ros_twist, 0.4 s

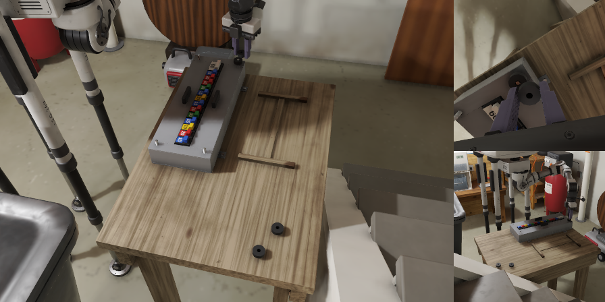R 661 153 115, 1 0 -100, 88 -47 1, 29. Base. Camera 711 -937 856, -7 67 -74, 100 7 -4

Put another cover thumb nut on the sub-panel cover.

twist: {linear: {x: -0.221, y: 0.055, z: -0.001}, angular: {x: 0.00, y: 0.00, z: 1.85}}
gripper: {position: 0.024}
cmd_vel: {linear: {x: 0.000, y: 0.000}, angular: {z: 0.000}}
